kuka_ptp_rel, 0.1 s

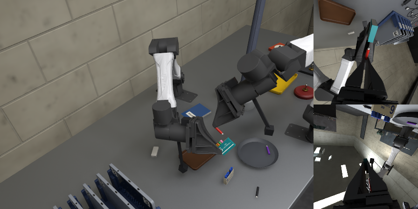R joints 31 33 111 -62 14 -16, 395 90 139, -29 95 3, -88 -26 -40, 9. L joints 32 -16 114 27 70 -43, 365 71 216, 46 -70 -54, 87 25 42, 6. Camera 909 357 792, -57 -54 -62, -59 79 -14

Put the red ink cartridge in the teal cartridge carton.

R: GRIP(7.1)
L: PTP_REL {A1 -0.28, A2 -0.02, A3 0.34, A4 0.00, A5 -0.18, A6 -0.15}
L: GRIP(3.1)
